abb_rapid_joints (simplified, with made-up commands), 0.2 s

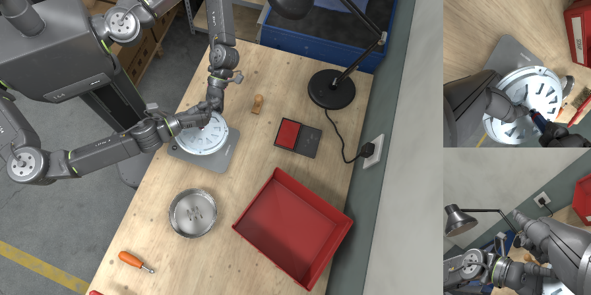R joints 81 -9 -89 78 -44 10 -148, 361 356 220, -67 73 -10, 74 68 -2, 0, tips 55 80 67, 19 36 49, 4 38 44, -10 32 46, -24 35 52. L joints 55 113 -75 130 -43 29 -76, 387 327 122, 58 -81 -5, -11 -14 98, 12, tips 15 -25 105, 13 -50 104, 4 -48 104, -10 -46 101, -23 -51 92. Torso joints 715. Camera 744 260 845, -34 10 -94, 40 91 -5
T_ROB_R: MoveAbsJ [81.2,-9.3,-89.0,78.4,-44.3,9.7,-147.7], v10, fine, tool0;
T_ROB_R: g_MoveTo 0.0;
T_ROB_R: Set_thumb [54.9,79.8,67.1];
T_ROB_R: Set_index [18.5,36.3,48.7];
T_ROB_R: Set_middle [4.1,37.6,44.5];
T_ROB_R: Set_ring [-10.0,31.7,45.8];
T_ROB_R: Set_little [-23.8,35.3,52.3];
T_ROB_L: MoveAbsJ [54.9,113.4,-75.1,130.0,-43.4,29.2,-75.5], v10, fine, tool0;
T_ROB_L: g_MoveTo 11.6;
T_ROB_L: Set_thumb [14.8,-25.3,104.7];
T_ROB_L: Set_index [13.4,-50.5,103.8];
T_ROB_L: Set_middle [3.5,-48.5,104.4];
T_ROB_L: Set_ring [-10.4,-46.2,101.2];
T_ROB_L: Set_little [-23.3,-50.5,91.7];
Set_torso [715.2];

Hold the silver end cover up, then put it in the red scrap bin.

T_ROB_R: MoveAbsJ [86.2,-9.7,-90.7,78.6,-43.4,9.1,-144.6], v100, fine, tool0;
T_ROB_R: Set_thumb [54.2,80.8,66.7];
T_ROB_R: Set_index [18.8,38.4,46.9];
T_ROB_R: Set_middle [3.9,40.2,44.2];
T_ROB_R: Set_ring [-10.0,33.9,43.3];
T_ROB_R: Set_little [-24.0,36.4,51.7];
T_ROB_L: MoveAbsJ [53.5,113.1,-74.2,130.1,-45.1,29.1,-74.1], v30, fine, tool0;
T_ROB_L: g_MoveTo 0.0;
T_ROB_L: Set_thumb [19.4,-70.1,75.6];
T_ROB_L: Set_index [16.9,-31.9,94.9];
T_ROB_L: Set_middle [4.1,-39.0,99.6];
T_ROB_L: Set_ring [-10.2,-45.1,100.7];
T_ROB_L: Set_little [-23.2,-50.6,91.7];
